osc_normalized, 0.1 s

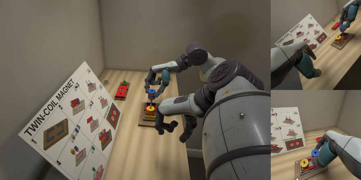R 633 -222 115, 23 46 -86, 90 -44 1, 16, tips 21 33 153, 23 83 155, 9 55 79. L 520 59 153, 1 0 -100, -98 18 -1, 29, tips 22 -24 154, 22 -92 155, 9 -54 92. Base. Camera 523 478 570, 22 -81 -54, -96 -27 0

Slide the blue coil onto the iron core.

[0.001, 0.000, -0.006, 0.000, 0.000, 0.000, 0.99, 0.000, 0.000, 0.000, 0.000, 0.000, 0.000, 0.000, 0.000, 0.000, 0.000, 0.000, 0.000, 0.000, 0.000, 0.000, 0.51, 0.000, 0.000, 0.000, 0.000, 0.000, 0.000, 0.000, 0.000, 0.000, 0.000, 0.000, 0.000]
